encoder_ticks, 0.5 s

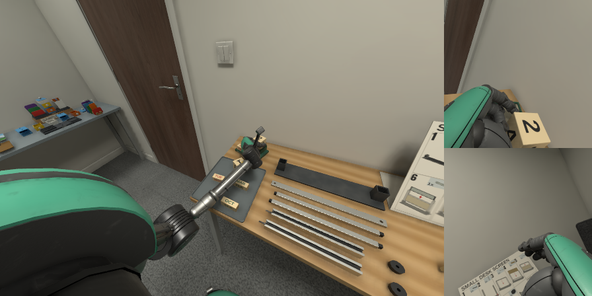R joints -20 8 89 141 104 -62 29, 268 -456 376, 83 50 -24, 56 -74 39, 96, tips 15 -12 123, 21 106 124, 4 106 125, -13 107 122, -28 104 102. L joints 31 13 -15 80 -34 -50 131, 707 288 75, 87 -18 -45, -19 -98 3, 37, tips 15 -11 124, 15 -82 125, 6 -44 74, -10 -41 64, -21 -39 59. Torso joints 221. Base. Head 36 32. Camera 140 53 532, 60 50 -63, 58 -81 -9
1825,2141,3064,3656,3232,1339,2382,96,15,-12,123,21,106,124,4,106,125,-13,107,122,-28,104,102,2397,2199,1880,2959,1660,1480,3543,37,15,-11,124,15,-82,125,6,-44,74,-10,-41,64,-21,-39,59,221,0,0,2048,2456,2410

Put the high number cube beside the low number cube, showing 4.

1825,2140,3065,3656,3232,1339,2382,96,15,-12,123,21,106,124,4,106,125,-13,107,122,-28,104,102,2399,2229,1884,3018,1740,1453,3451,42,15,-7,124,15,-86,125,6,-44,74,-10,-41,66,-21,-39,60,221,0,0,2048,2456,2410
